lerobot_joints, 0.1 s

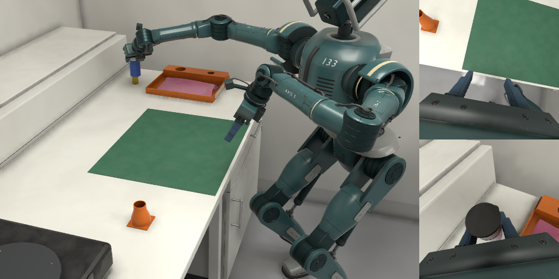R joints 97 66 -107 53 -132 74 -95, 481 -758 135, 2 -77 -64, -100 -2 0, 44. L joints 96 37 -85 120 81 -74 42, 431 40 167, 34 -32 -88, -69 -73 0, 70. Torso joints 264. Base. Camera 1016 1086 824, -38 -78 -50, -90 44 1
{"right_j1.pos": 96.6, "right_j2.pos": 66.0, "right_j3.pos": -106.6, "right_j4.pos": 52.5, "right_j5.pos": -132.0, "right_j6.pos": 73.6, "right_j7.pos": -94.6, "right_grip.pos": 40, "left_j1.pos": 96.3, "left_j2.pos": 37.2, "left_j3.pos": -84.5, "left_j4.pos": 120.0, "left_j5.pos": 80.8, "left_j6.pos": -74.4, "left_j7.pos": 41.6, "left_grip.pos": 63, "t1.pos": 263.7, "forward.pos": 0.0, "left.pos": 0.0, "turn_left.pos": 0.0}

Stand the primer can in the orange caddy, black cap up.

{"right_j1.pos": 103.2, "right_j2.pos": 77.2, "right_j3.pos": -105.6, "right_j4.pos": 68.6, "right_j5.pos": -136.0, "right_j6.pos": 79.4, "right_j7.pos": -97.0, "right_grip.pos": 31, "left_j1.pos": 96.3, "left_j2.pos": 37.2, "left_j3.pos": -84.5, "left_j4.pos": 120.1, "left_j5.pos": 80.7, "left_j6.pos": -74.4, "left_j7.pos": 41.7, "left_grip.pos": 63, "t1.pos": 263.7, "forward.pos": 0.0, "left.pos": 0.1, "turn_left.pos": 0.0}
